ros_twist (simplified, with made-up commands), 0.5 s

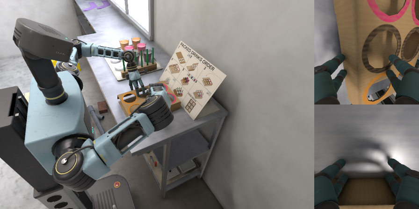R 439 88 905, 0 1 -100, -100 -9 0, 84, tips 18 -50 132, 19 50 131, -19 49 131, -19 -50 131. L 412 306 947, 4 -42 -91, 8 -90 42, 87, tips 19 52 131, 19 -51 131, -19 -51 131, -19 51 131. Base. Camera 177 -540 1698, 28 66 -70, 92 -38 1

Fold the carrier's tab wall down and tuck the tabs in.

right_twist: {linear: {x: 0.000, y: 0.001, z: 0.000}, angular: {x: 0.00, y: 0.00, z: 0.00}}
right_gripper: {position: 0.084}
right_thumb: {thumb_x: 0.000, thumb_y: 0.000, thumb_z: 0.000}
right_index: {index_x: 0.000, index_y: 0.000, index_z: 0.000}
right_middle: {middle_x: 0.000, middle_y: 0.001, middle_z: -0.002}
right_ring: {ring_x: 0.000, ring_y: -0.001, ring_z: -0.002}
left_twist: {linear: {x: -0.002, y: 0.026, z: -0.013}, angular: {x: 0.08, y: 0.01, z: 0.00}}
left_gripper: {position: 0.086}
left_thumb: {thumb_x: 0.000, thumb_y: 0.000, thumb_z: 0.000}
left_index: {index_x: 0.000, index_y: -0.005, index_z: 0.001}
left_middle: {middle_x: 0.000, middle_y: -0.002, middle_z: -0.001}
left_ring: {ring_x: 0.000, ring_y: 0.000, ring_z: 0.000}
cmd_vel: {linear: {x: 0.000, y: 0.000}, angular: {z: 0.000}}
